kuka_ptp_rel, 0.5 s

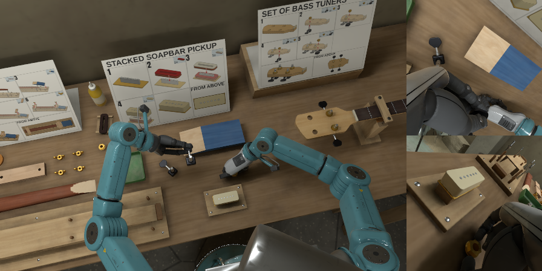R joints 55 24 -69 80 86 -64 -59, 436 -39 0, -1 0 -100, -19 98 0, 17, tips 17 24 106, 17 69 108, 6 43 75. L joints 57 31 -39 77 95 -96 111, 503 112 193, -23 -96 -15, -1 -15 99, 0, tips 15 -39 124, 24 -54 125, 6 -54 126. Torso joints 359. Base. Camera 119 138 1273, 36 -7 -93, -20 -98 0

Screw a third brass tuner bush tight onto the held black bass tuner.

R: GRIP(7.9)
R: SET_thumb({thumb_x 0.0, thumb_y 5.3, thumb_z -0.1})
R: SET_index({index_x 1.2, index_y -9.0, index_z 0.1})
